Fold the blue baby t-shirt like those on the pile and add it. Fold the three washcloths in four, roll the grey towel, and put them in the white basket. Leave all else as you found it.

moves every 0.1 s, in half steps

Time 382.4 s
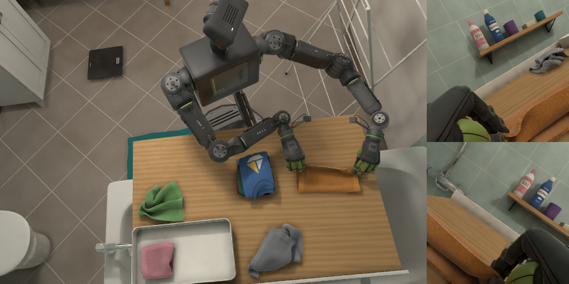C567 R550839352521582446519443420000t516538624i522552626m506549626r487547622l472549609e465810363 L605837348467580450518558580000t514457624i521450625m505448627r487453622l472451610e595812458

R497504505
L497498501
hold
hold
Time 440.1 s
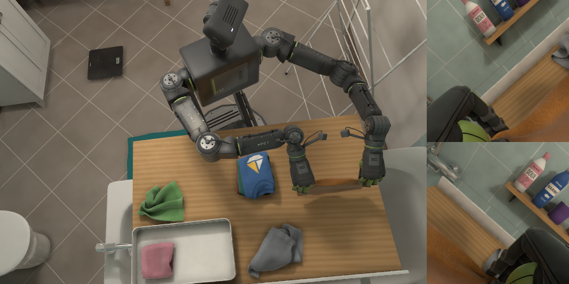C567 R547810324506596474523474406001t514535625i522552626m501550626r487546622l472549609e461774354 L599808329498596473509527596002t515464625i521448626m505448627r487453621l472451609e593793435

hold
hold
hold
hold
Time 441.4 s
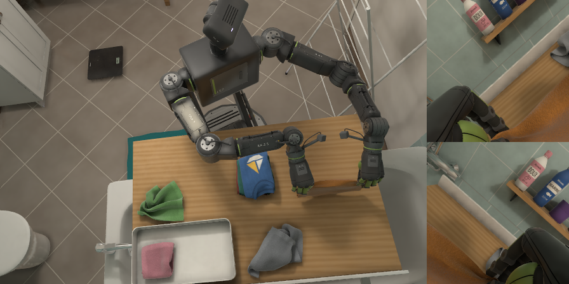C567 R547814324507596473523472407001t514535625i522552626m501550626r487546622l472549609e460776354 L599813328497596472509528596002t515464625i521448626m505448627r487453621l472451609e593794435

R494538503496498500500 L500536504496500500500
R493528512496500500500i496475487 L499528515496498500500
R494520524496500498500 L498520524496498500500
R493514530496500498500 L496512532496500500500
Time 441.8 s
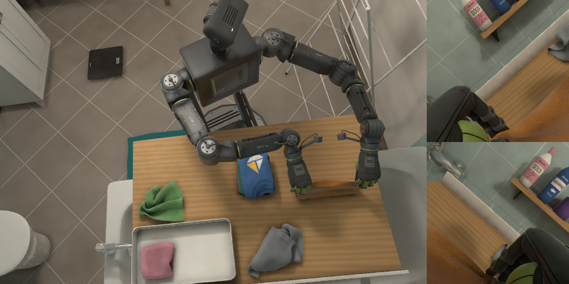C567 R547821326508595471524470408001t515536625i522552626m501550626r487546622l472549609e460781353 L600820330497595469508531595002t515464625i522448626m505448627r487453621l472451609e595799441

R493510535494500499500e505504503 L496508537496500500500
R493510537e507498504 L497510539496500500500
R493512537496500500500 L497510539496500500500
R494516540494500499500 L496514541495500502500
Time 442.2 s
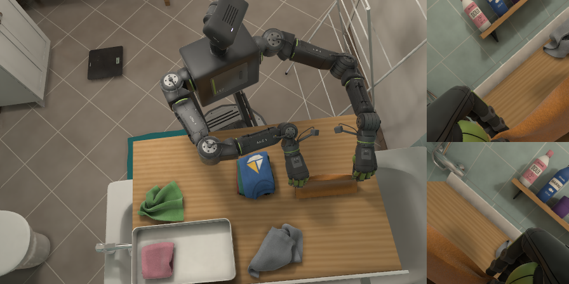C567 R546824334509594467524466409001t515536625i522552626m501550626r487546622l472549609e461781354 L599823338497594466508534594001t515464625i522448626m505448627r487453621l472451609e597801450

R493518542494500499500 L495514543493500501500
R493520542494500499500 L494518545493500501500
R493520542494500499500e511528508 L497518544493500501500
R493522542494500499500e510542510 L497520544493500501500
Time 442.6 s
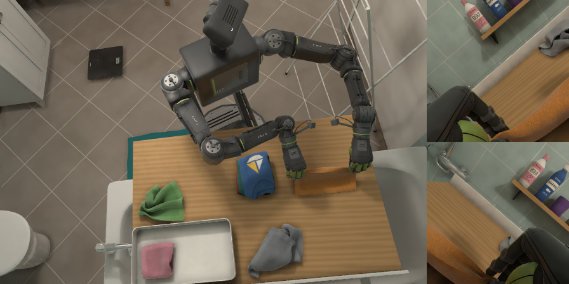C567 R545829343510592462523461411001t515536625i522552626m501550626r487546622l472549609e463786355 L598827347497592461508539592001t515464625i522448626m505447627r487453621l472451609e599803462

R494522540495500497500e509550512 L495520543493500501500
R493524539495500497500e509550514 L496522541493500501500
R493524537494500499500e512540516 L495522538
R494524536494500499500e514534517 L496522537496500500500
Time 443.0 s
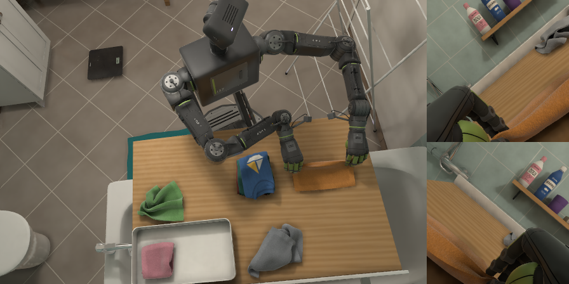C567 R545834351511590458523457413000t515536625i522553626m501550626r487546622l472549609e465796358 L597833356496590457508543590001t515464625i522448626m505447627r487453621l472451609e599802473

R494524536494500499500e511540517 L496524537493500501500
R493524535494500499500e509548521 L496524537493500501500
R494522533494500499500e508546523 L495520534495500502500
R496512520 L496510520497500501500
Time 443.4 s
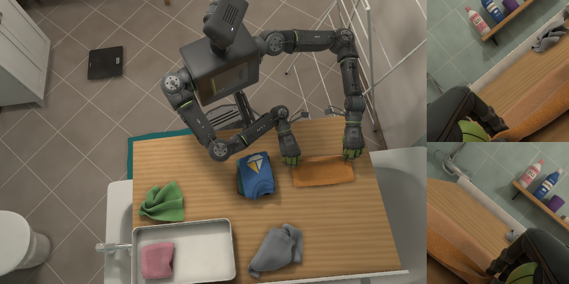C567 R544839359512588454522453415000t515536625i522553626m501550626r487546622l472549609e467805362 L597838363496588453508548588001t515464625i522448626m505447627r487453621l472451609e599800481

R496504507 L498500508
hold
hold
Rt505540479i496474487m504488493r500501500 Lt505460479i497523489
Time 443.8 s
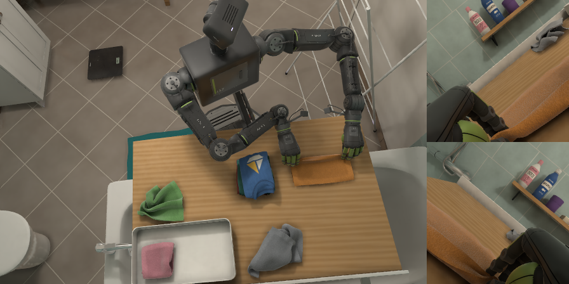C567 R544840360512588454522452415000t515536625i522553626m501551626r487546622l472549609e467806363 L597839364495588452508548587001t515464625i522448626m505447627r487453621l472451609e599800482

Rt503526489i497486494m503497496r499509501l498508502 Lt503472487i498512494m500506495r500493502l498493501
Rt501497499i499512501m502516500r499523502l497519502 Lt501498497i499492499m499490498r499482502l498482502
Rt501477500i500523500m501525500r500531502l500531500 Lt500517500i500480500m499475500r499471501l500475500
Rt500472500i500527498m501525500r500525499 Lt501522500i501478499m500481499r500480500l502477499
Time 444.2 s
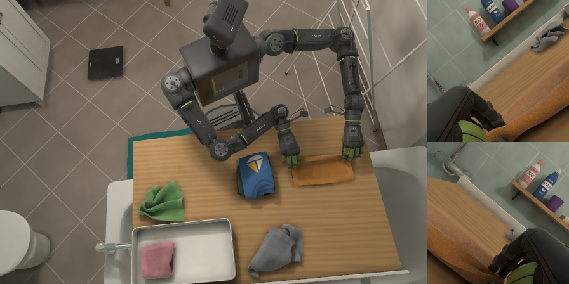C567 R544840360512588454522452415017t515532624i521563627m503564626r486568624l470568612e467806363 L597839364496588452508548587012t515465623i521439626m504437626r486436623l470435611e599800482

Rt500476500i500521498r501514498 Lt500521501i500482499m500485499r502491498
Rt500491499i500509498m501509499r501507498l501507498 Lt500509500i500492499m500495498r501495499
Rt500498500i500502500r501503499l501504499 Lt500502500i500499500m500498499
Rt500499500 Lr500497500
